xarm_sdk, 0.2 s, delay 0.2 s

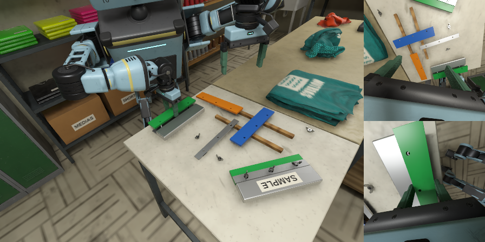R 361 44 45, 1 1 -100, -86 -51 -1, 50. L 511 282 280, 1 -1 -100, 0 -100 1, 110. Base. Camera 1019 5 566, -74 9 -67, 21 97 -11
right.set_servo_cartesian([361.1, 44.1, 45.4, -179.6, 0.1, -59.2])
right.set_gripper_position(384)
left.set_servo_cartesian([511.5, 282.2, 279.8, 179.6, -0.3, 0.0])
left.set_gripper_position(850)
base.move(0.0, 0.0, 0.0)

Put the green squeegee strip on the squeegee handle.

right.set_servo_cartesian([360.6, 43.9, 37.2, -179.5, 0.1, -59.2])
right.set_gripper_position(308)
left.set_servo_cartesian([511.3, 282.1, 279.7, 179.6, -0.3, 0.0])
base.move(0.1, 0.1, 0.0)
